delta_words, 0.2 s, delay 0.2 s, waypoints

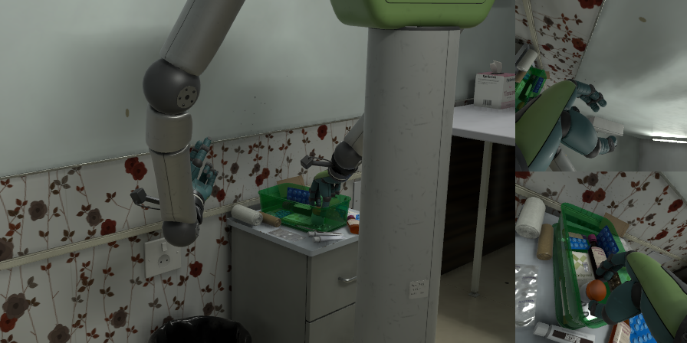R 173 552 1734, -7 99 12, -23 -13 96, 45, tips 15 25 124, 26 86 125, 8 84 123, -10 43 56, -22 42 51. L -114 316 1440, 38 -82 43, 24 -36 -90, 50, tips 15 -14 124, 24 -80 126, 6 -79 125, -10 -41 66, -21 -39 59. Camera 607, 0 25 97, 100 -1 0

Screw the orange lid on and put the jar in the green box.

R up 2 tipnear 1 close 2t500499500i500496500m500498501r500500500l500500500 L right 0 tipleft 1t500500500i500500500m500500500r500500499l499500500
